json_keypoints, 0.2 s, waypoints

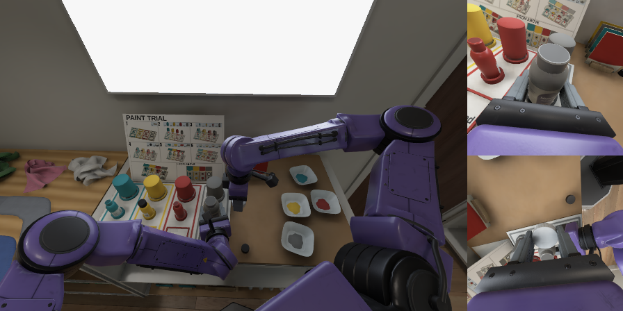R 387 -199 178, 0 -1 -100, -83 56 0, 46. L 455 -127 71, 90 -24 -37, -26 -97 0, 59. Base. Camera 122 -39 684, 63 -33 -70, -47 -88 0
{"right": {"points": [386.9, -198.7, 297.9, 413.9, -218.0, 178.0, 359.4, -180.9, 177.9]}, "left": {"points": [347.8, -98.5, 115.9, 445.5, -164.8, 71.1, 465.5, -88.8, 71.3]}, "base": [0.0, 0.0, 0.000]}

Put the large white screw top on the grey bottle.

{"right": {"points": [427.6, -154.9, 309.8, 454.3, -166.4, 189.8, 401.3, -143.1, 189.7]}, "left": {"points": [347.5, -98.4, 115.8, 446.2, -160.5, 70.9, 464.0, -93.2, 71.2]}}
